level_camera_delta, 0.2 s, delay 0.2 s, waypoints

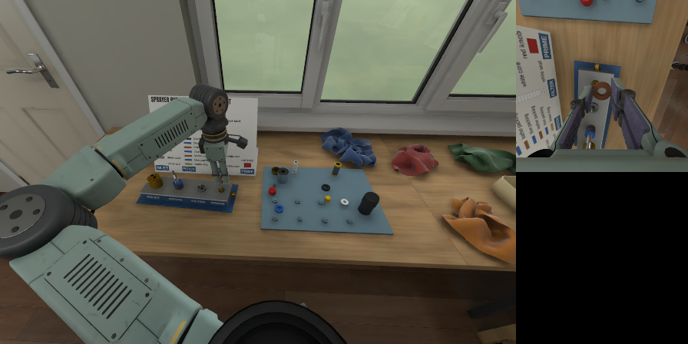R -113 456 459, 1 100 0, 0 0 -100, 29. Base. Camera 1319, 0 69 72, 100 0 0

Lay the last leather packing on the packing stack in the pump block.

R397479521500486501490 B500499500
